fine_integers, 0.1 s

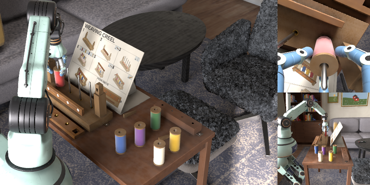R 375 475 125, 0 0 -100, 16 99 0, 45, tips 0 -30 146, 27 15 146, -26 15 146. Base. Camera -518 -1058 1229, 55 60 -58, 74 -68 0
37480,47471,12493,2447,31293,26,4533,0,-3002,14573,2734,1536,14608,-2649,1534,14622,0,0,0

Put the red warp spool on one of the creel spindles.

37486,47475,12483,2446,31289,28,5866,0,-3759,14574,3235,1894,14612,-3247,1889,14627,-5,-9,1
